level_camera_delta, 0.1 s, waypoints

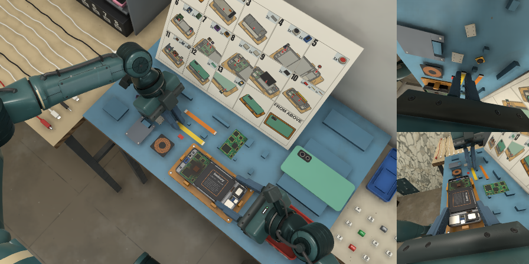R 79 819 155, -64 55 54, 63 -2 77, 64. L -47 845 336, 39 86 -32, 63 0 77, 10. Base. Camera 861, 1 94 34, 100 -1 0

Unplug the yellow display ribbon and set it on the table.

R501514498496500499499 L500502501500499501497 B500500499
